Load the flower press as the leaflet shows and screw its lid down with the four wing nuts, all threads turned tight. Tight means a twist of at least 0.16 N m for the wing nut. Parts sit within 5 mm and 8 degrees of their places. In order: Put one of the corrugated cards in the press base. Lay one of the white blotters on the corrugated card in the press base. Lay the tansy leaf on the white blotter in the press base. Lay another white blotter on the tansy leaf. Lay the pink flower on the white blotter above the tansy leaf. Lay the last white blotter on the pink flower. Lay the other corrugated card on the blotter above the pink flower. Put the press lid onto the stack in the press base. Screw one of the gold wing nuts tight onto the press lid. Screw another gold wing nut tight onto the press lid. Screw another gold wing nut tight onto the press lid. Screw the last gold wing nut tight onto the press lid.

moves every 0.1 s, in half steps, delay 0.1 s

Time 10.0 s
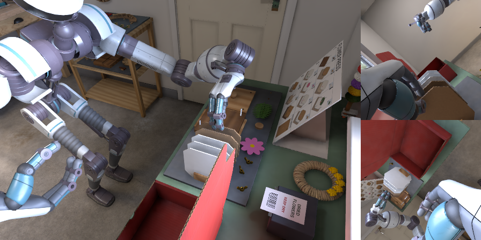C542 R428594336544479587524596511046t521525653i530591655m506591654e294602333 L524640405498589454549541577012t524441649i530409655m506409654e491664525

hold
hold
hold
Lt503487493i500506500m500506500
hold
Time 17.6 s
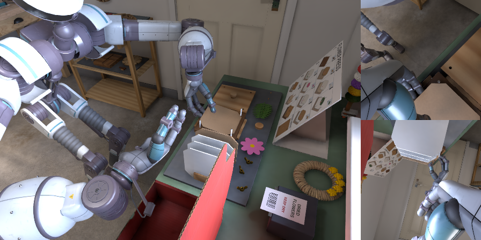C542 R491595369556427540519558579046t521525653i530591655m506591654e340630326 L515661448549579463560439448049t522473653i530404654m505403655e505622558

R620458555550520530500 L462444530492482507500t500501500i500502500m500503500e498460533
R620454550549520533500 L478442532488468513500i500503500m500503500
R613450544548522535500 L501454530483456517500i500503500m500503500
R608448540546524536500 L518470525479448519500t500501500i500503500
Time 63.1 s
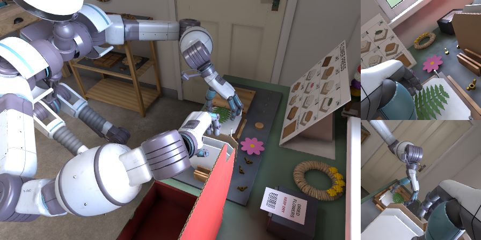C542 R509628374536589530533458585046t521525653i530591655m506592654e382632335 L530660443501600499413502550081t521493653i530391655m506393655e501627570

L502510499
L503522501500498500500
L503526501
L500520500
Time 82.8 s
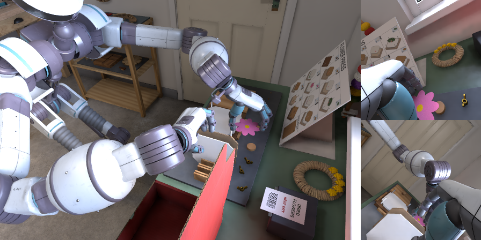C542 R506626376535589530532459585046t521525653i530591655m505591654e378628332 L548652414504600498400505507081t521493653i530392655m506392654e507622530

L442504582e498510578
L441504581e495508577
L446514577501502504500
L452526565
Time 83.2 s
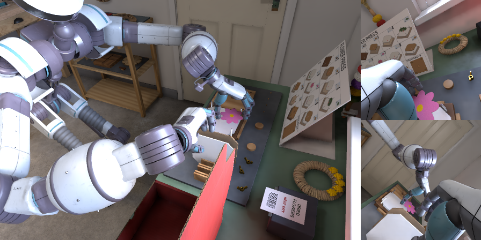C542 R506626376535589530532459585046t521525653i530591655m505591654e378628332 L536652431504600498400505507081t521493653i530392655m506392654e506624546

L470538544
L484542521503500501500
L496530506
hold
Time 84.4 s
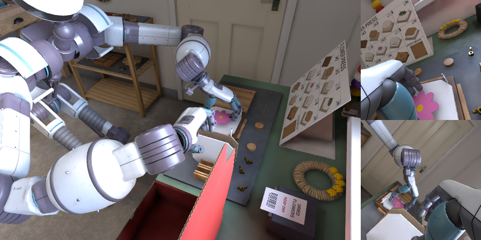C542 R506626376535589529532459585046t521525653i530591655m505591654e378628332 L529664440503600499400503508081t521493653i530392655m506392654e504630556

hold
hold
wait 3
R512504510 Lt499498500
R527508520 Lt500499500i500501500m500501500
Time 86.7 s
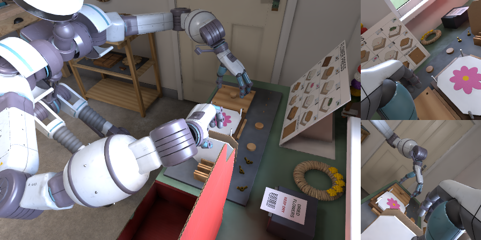C542 R512628382535589529532459585046t521525653i530591655m505591654e385629335 L545653475501600500427501568097t521501653i530384655m506383654e490620600

L514506531499516503500
L507502512
hold
hold
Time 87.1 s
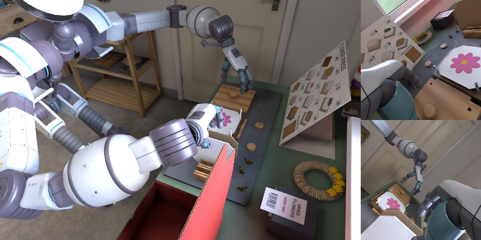C542 R513628382535589529532459585046t521525653i530591655m505591654e385629335 L548655483500600499438500578097t521501653i530384655m506383654e486619606

hold
Rt497503500
Rt497504500
Rt497504499
Rt499504500
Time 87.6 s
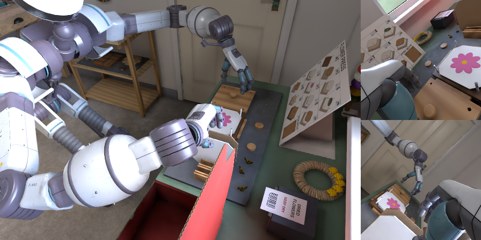C542 R513628382535589529532459585043t519528653i530591655m505591654e385629335 L548655483500600499437500578097t521501653i530384655m506383654e486619606

Rt500504500
Rt501504500
Rt501504500
Rt501504500
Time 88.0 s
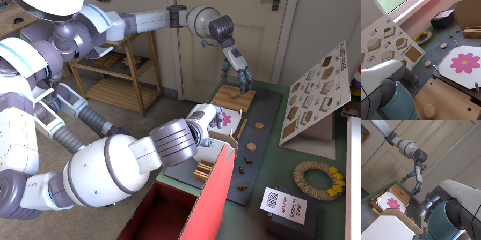C542 R512628382535589529532459585038t519532653i530591655m505591654e385629335 L548655483500600499437500578097t521501653i530384655m506383654e486619606

Rt501504500
Rt500504500
Rt500504499
Rt500504499
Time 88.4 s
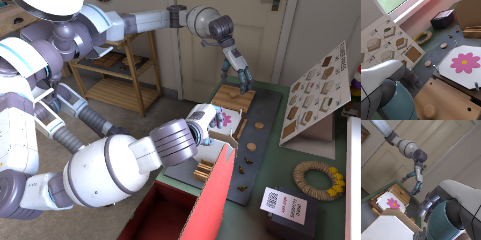C542 R512628382535589529532459585034t520537653i530591655m505591654e385629335 L548655483500600499437500578097t521501653i530384655m506383654e486619606

Rt501504499
R498512501t502511499
R497534503
R495552504499502498500t502510499e481518496
R495554504t502511498
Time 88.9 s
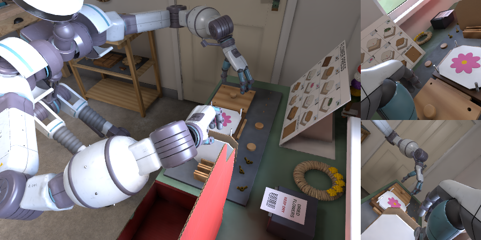C542 R512631382535589529532459585024t521547652i530591655m505591654e384631335 L548655483500600499437500578097t521501653i530384655m506383654e486619606

R496546501t502510498
R498542501
R500532500t501504499
hold
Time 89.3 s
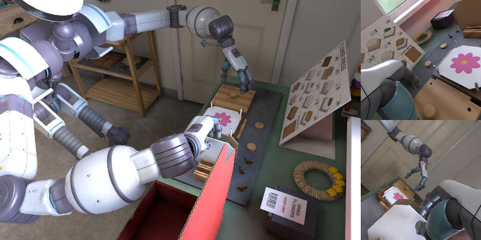C542 R512641382536589529533459585013t523558650i530591655m505591654e381635335 L548655483500600499437500578097t521501653i530384655m506383654e486619606

hold
hold
hold
Rt503513493i500494500m500494500
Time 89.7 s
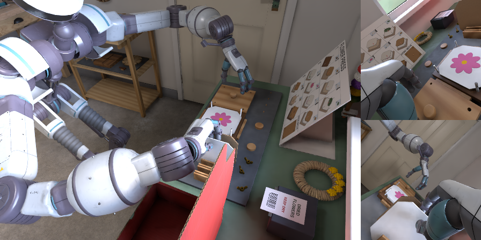C542 R512642382536589529533459585011t524559649i530591655m505591654e381636335 L548655483500600499437500578097t521501653i530384655m506383654e486619606

Ri500495501m500495501
Ri500495501m500495501
Rt501506496i500494500m501494500
Rt502507495i500492499m501493499
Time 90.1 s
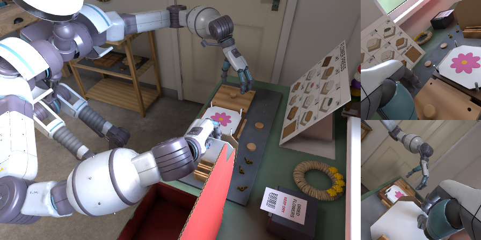C542 R512643382536589529533459585000t526570644i530586656m505587656e381636335 L548655483500600499437500578097t521501653i530384655m506383654e486619606

Rt502509494m501493499
Rt503511493m500492498
Rt502512494m500491498
Rt502510495m500490497
Rt501508497
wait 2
R500482500
R500460500
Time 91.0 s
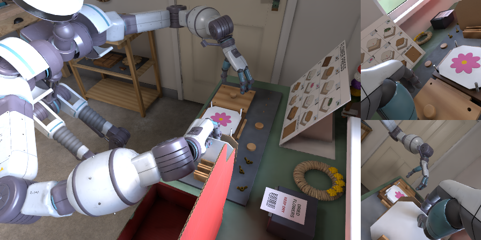C542 R512642382536589529532459585000t526570644i530585656m506584656e381636335 L548655483500600499437500578097t521501653i530384655m506383654e486619606

R500436500e511468496
R501422502e513460495
R500398500e518450495
R500382500t500502498m500498499e525442497
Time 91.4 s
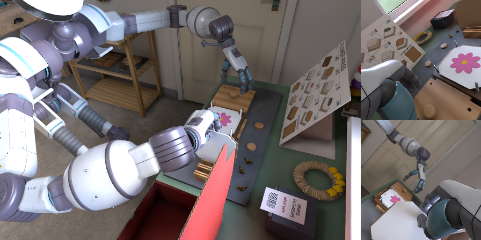C542 R512632382536589529532459585000t527571644i530586656m506582655e383631334 L548655483500600499437500578097t521501653i530384655m506383654e486619606

R499366503t499502497m500499499e532434500
R498366511495496498500t498503496m500499498e538428505
R492390535480484493500t498505496
R487424556466470490500t498507496m500498498
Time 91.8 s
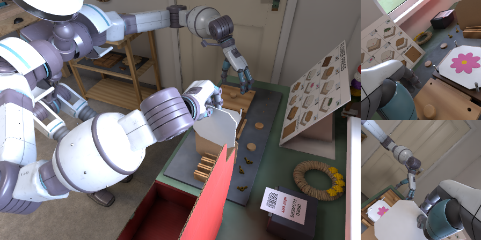C542 R511606383536589528532460586000t527569644i530585656m506582655e388618334 L548655483500600499437500578097t521501653i530384655m506383654e486619606

R486462574456462487500t498508496m500497499
R484486577454460486500
R483500579454460486500e538460520
R480500576454462486500
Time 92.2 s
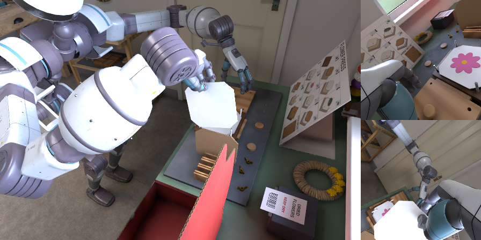C542 R509596395540591512507484598000t526570643i530585656m506582654e398608338 L548655483500600499437500578097t521501653i530384655m506383654e486619606

R481500578454460486500
R483506577454460486500
R489518577454460486500
R493532576454460486500e539472528
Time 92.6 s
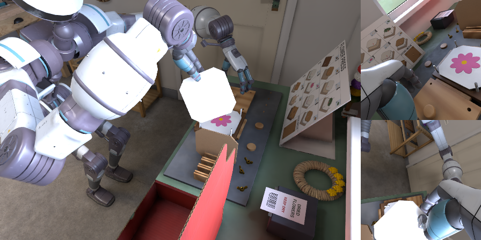C542 R505597410549587495480517596000t526570643i530585656m506582654e405600343 L548655483500600499437500578097t521501653i530384655m506383654e486619606

R496550574454460488500e539478530
R502566572454462486500
R511586573454460486500
R517602571456460485500
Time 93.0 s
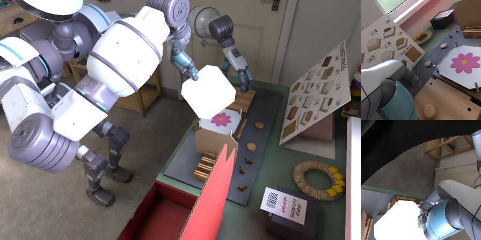C542 R505606424561578483459549577000t526570643i530585656m506582654e413596349 L548655483500600499437500578097t521501653i530384655m506383654e486619606

R522616569456462487500e547520540
R525624565456464487500e545522538
R526624561458464486500e544524541
R526616556463466488500e541528540
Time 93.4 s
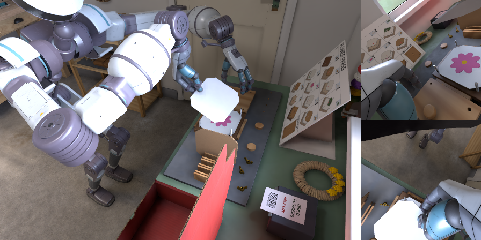C542 R510628438573565478448573544000t526570643i530585656m506582654e423600356 L548655483500600500437500578097t521501653i530384655m506383654e486619606

R519592544471474492500
R513564529480484493500
R506530515490492495500
hold
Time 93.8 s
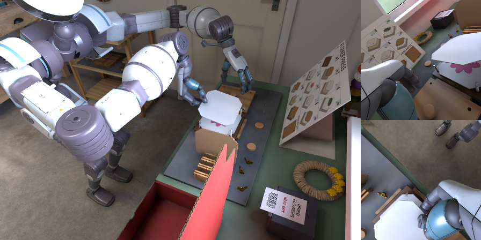C542 R515647447581555480448584517000t526570643i530585656m505582654e430605363 L548655483500600499437500578097t521501653i530384655m506383654e486620606

hold
hold
hold
R504506499494500502500
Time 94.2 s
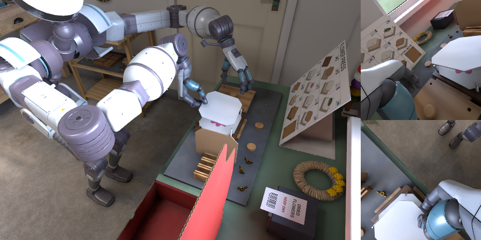C542 R514648448582554480448584515000t526570643i530585656m505582654e430605364 L548655483500600499437500578097t521501653i530384655m506383654e486620606

R506512498487500505500
R506518500482500509500
R505520502480502510500
R504526500485502506500
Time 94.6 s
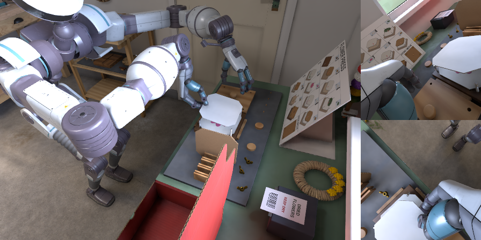C542 R515650447580555477446583509000t526570643i530585656m505582654e433604367 L548655483500600499437500578097t521501653i530384655m506383654e486620606

R502530499
R499532498
R497530499
R500528500
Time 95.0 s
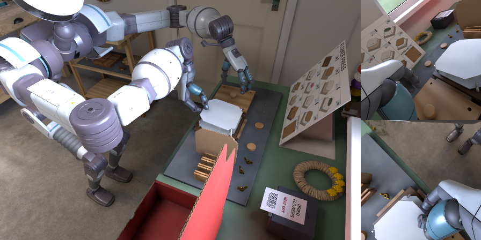C542 R516656447579555472444582504000t526570643i530585656m505582654e435605370 L548655483500600499437500578097t521501653i530384655m506383654e486620606

R500522500
R501512502
R500506500t501507497m500499501
Rm501498501
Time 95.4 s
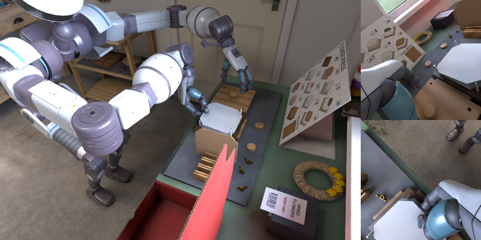C542 R516660447579555472444583504000t526570643i530585656m506582654e435608370 L548655483500600499437500578097t521501653i530384655m506383654e486620606

Rt502507496m501497501
Rm501496500
Rm501495499
Rt500503498i500497499m500498499 Lt500496500i500503500m500504500
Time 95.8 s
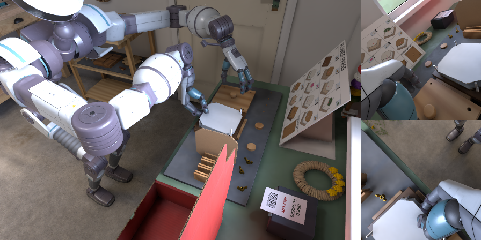C542 R516660447579555473444582504000t527570644i530585656m506581656e435608370 L548655483500600499437500578097t521501653i530384655m506383654e486620606

R502502499501500502500t499500500i499500500m500501500 Lt500493500i500506500m500508500
R504502499501500504500i500501500 Lt500490500i500509500m500511500
R504502499501500504500t500499500m500502500 Lt500489500i500511500m500511500
R503502497501500504500t500499500i500501500m500502500 Lt500489500i500511500m500510500
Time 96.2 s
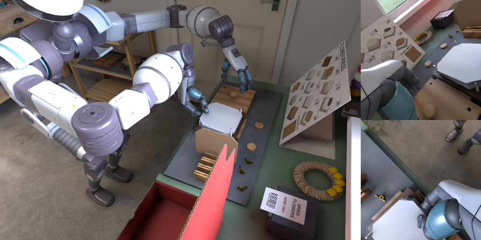C542 R516660447578557473442582505000t527569644i530587656m506581656e435608370 L548655483500600499437500578085t521495653i530390655m506390654e486620606

R501502497502500506500t500498501i500501500m500503500 Lt500498500i500501500m500501500
R503502497506500510500t499493502i500504499m500507500 Li500500499m500500501
R504504499510500520500t497473507i500506499m500511500 Lt500499500i500502500m500502500
R504504499512500525500t495460508i500507499m499514499e505502507 Lt500496500i500505500m500504500
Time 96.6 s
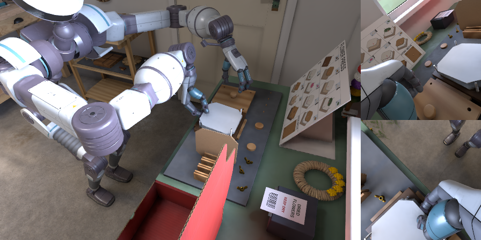C542 R516661447575561474439579507000t527567644i530589656m506583655e435608370 L548655483500600499437500578071t521488653i530396655m506397654e486620606

R502506499513500529500i500510499m499517499 L502500499502502499500
R493506503511500524500t498479503i500510500m499517500 Lm500501500
R478508510t499492501i500510500m499515501 Lt500498500i500502500m500501500
R464492518t500496501i500510501 Lt500501500i500501500m500500501
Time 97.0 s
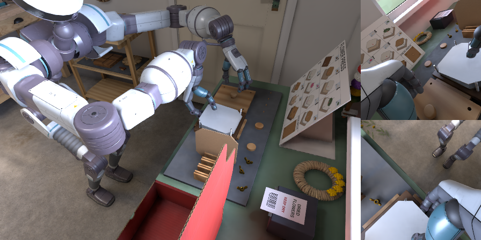C542 R515661447563575480426566513044t522529652i530592654m506595653e436609372 L548655483500600500438500578064t521484653i530401655m506400654e486619606

R450466526500500500500i500512501m500496501 Lt500499500i500499500m500501500
R444434511509510501500i500502500m501491500e482472477 Li500499500
R445414480523524504500i500495500m501489500
R453410445535538508500i500492500m500493500
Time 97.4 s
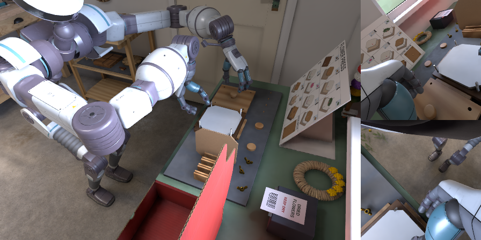C542 R506655451562576481425565516055t522525653i530602655m505600654e435607370 L549655483500600500438500578063t521484653i530401655m506401655e486619606

R463420426542544509500m500495500
R471428419545546511500i500495500e420510421
R473430418545546511500e418510426
R471428419545546511500i500497500e415510430
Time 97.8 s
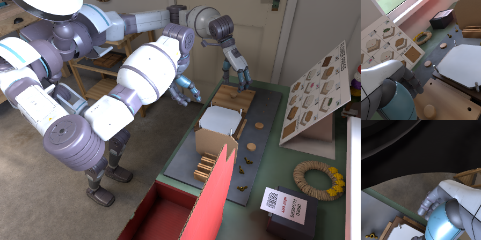C542 R497639439553584486432551552048t522525653i530594655m506592654e422607355 L548655483500600500438500578062t522483653i530401655m506401654e486619606

R470430417542546509500e413514435
R478438416542546509500e413516441
R490446418542546509500e419518450
R504458421543546511500e432522462
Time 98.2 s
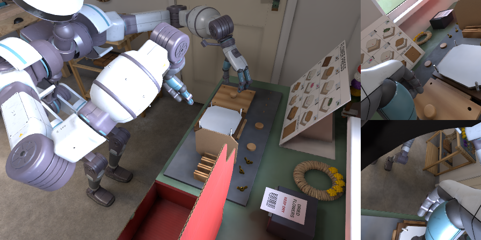C542 R492625423544590496451527583046t522525653i530591655m506591654e405609342 L548654483500600500438500578062t521483653i530401655m506401654e486619606

R517470423543548511500e438524468 L500500500
R535482424541548512500
R550498425540548510500
R564508428540548510500
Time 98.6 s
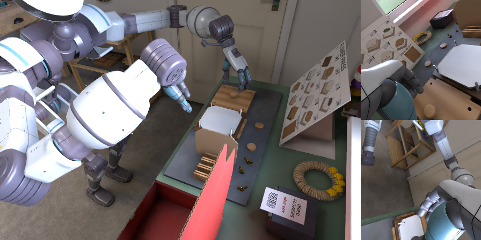C542 R494618409537592510480498598046t522525653i530591655m506591654e392613336 L548655483500600500438500578062t521483653i530401655m506401654e486620606

R573516429539550513500e484534498
R577520432539548513500e489530500
R576524435537546512500e490532502
R561536447529538508500e490534502
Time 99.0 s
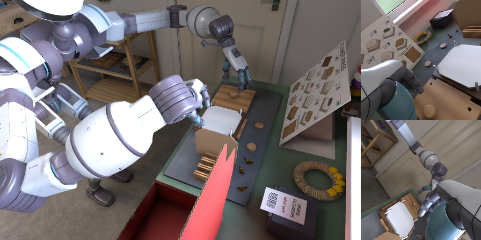C542 R508620395534591524514470594046t522525653i530591655m506591654e389620335 L548654483500600500438500578062t521483653i530401655m506401654e486619606

R537544469516524502500e492530501
R515542488506510500500e489524500
R504524499
hold
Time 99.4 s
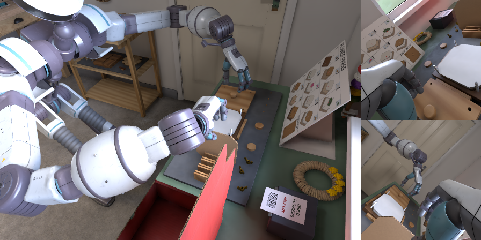C542 R516628388535589530532458585046t522525653i530591655m506591654e388626336 L548655483500600500438500578062t521483653i530401655m506401654e486619606

hold
hold
Rt498510500
Rt498513499
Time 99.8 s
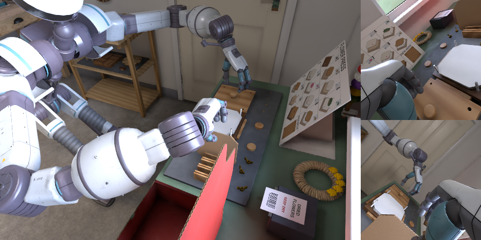C542 R516628388535589530532458585046t522525653i530591655m506591654e388626336 L548655483500600500438500578062t521483653i530401655m506401654e486619606

Rt499513499
Rt501512499
Rt502512499
Rt502511498
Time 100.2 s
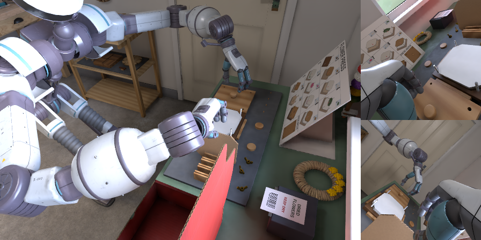C542 R516628388535589530532458585030t521541652i530591655m506591654e388626336 L548655483500600500438500578062t521483653i530401655m506401654e486619606

Rt502512498
Rt502512497
Rt502510498
hold
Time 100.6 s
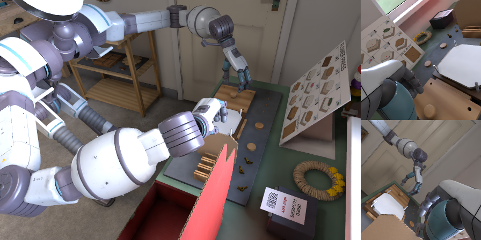C542 R516628388535589530532458585016t523555650i530591655m506591654e388626336 L548655483500600500438500578062t521483653i530401655m506401654e486619606

hold
Rt500501500
hold
R497512503
R494534507
